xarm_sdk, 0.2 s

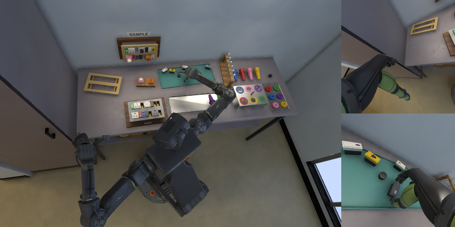R 437 -521 44, 0 0 -100, 70 -72 0, 56, tips 15 11 124, 24 82 125, 7 82 126, -10 40 66, -22 39 59. L 302 356 306, 0 0 -100, -100 0 0, 96, tips 15 12 123, 21 -106 124, 4 -106 125, -13 -107 122, -28 -104 102. Base. Camera -131 301 1377, 26 -35 -90, -63 -77 11
right.set_servo_cartesian([437.0, -521.1, 43.7, -179.9, 0.0, 44.2])
right.set_gripper_position(493)
right.move_thumb(15.3, 11.3, 124.5)
right.move_index(23.6, 81.8, 125.4)
right.move_middle(6.6, 82.1, 125.7)
right.move_ring(-9.9, 40.4, 65.7)
right.move_little(-21.8, 39.0, 59.3)
left.set_servo_cartesian([301.7, 356.3, 305.7, 180.0, 0.0, -90.0])
left.set_gripper_position(850)
left.move_thumb(15.0, 12.0, 123.1)
left.move_index(21.1, -105.7, 124.2)
left.move_middle(4.0, -106.2, 125.3)
left.move_ring(-12.6, -106.9, 121.5)
left.move_little(-28.2, -104.4, 102.2)
base.move(0.0, 0.0, 0.0)

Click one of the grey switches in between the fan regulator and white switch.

right.set_servo_cartesian([437.7, -521.6, 44.0, -179.9, -0.1, 44.2])
right.set_gripper_position(296)
right.move_thumb(15.3, 23.3, 124.5)
right.move_index(23.6, 69.8, 125.4)
right.move_middle(6.6, 70.1, 125.7)
right.move_ring(-10.0, 40.4, 64.9)
right.move_little(-21.6, 39.0, 59.4)
base.move(-0.1, 0.0, 0.0)
